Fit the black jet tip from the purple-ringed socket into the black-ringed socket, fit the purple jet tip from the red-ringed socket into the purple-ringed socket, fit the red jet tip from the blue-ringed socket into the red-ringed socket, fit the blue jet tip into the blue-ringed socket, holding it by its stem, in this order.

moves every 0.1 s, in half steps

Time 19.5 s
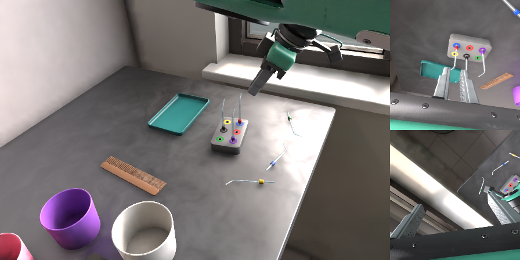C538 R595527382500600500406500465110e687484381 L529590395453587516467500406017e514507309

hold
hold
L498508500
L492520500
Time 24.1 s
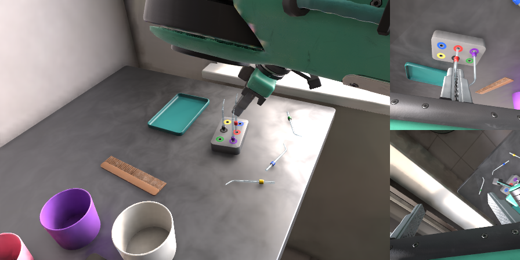C538 R595528382500600499406500465110e687484381 L519600389453587517467501405003e509512304

hold
hold
hold
L502498496498500498500
L502496496
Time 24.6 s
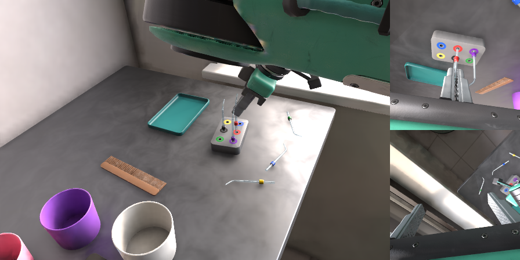C538 R595527382500600500406500465110e687484381 L519600389453587517467501405003e509512303

L502496498500500500500
L504498498
L504500498
L502502498
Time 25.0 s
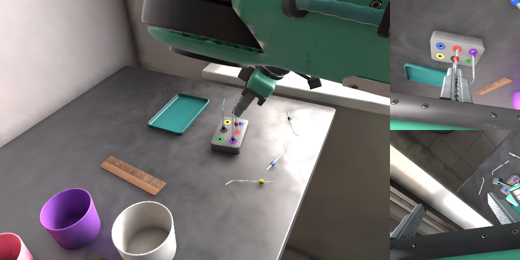C538 R595527382500600500406500465110e687484381 L519600389453587517467501406003e509512303

L502504498
L502506498
L502508500
L502508500
